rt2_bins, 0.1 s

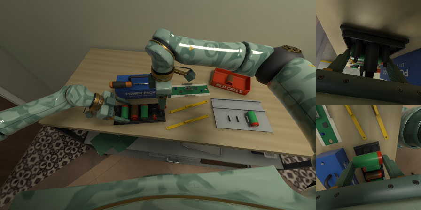R 421 -47 131, -1 -1 -100, -100 3 0, 68. L 430 111 30, 1 -73 -68, 100 -2 3, 83. Base. Camera 139 -6 522, 54 -5 -84, -9 -100 0

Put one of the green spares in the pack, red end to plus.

0 129 133 118 128 128 128 122 128 128 128 128 128 128 65 128 128 128
